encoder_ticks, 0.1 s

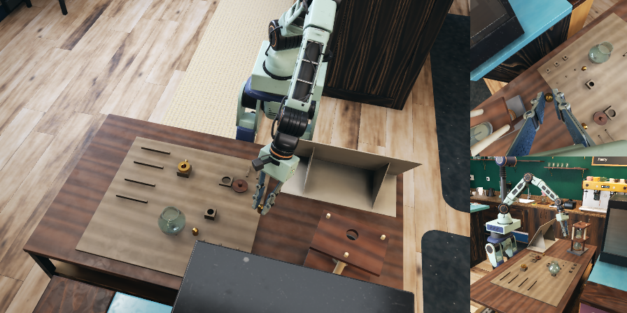R joints -30 36 -27 94 6 34 28, 643 50 1060, 35 -15 -92, -39 -92 0, 20. Torso joints 444. Base. Camera 1271 115 2060, -61 -14 -78, -25 97 1
1708,2452,1736,3122,2122,2436,2365,20,444,0,0,2048

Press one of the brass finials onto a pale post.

1683,2433,1751,3075,2107,2494,2353,0,444,0,0,2048
